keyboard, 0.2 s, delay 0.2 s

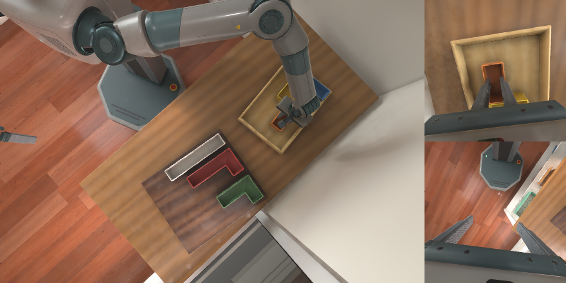R -645 833 104, 0 100 0, 92 0 -40, 128. L 320 1086 195, 0 100 0, -77 0 64, 27. Base. Camera 1128, 1 100 9, 100 -1 0

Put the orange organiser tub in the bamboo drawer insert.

L> d1 r12 x6
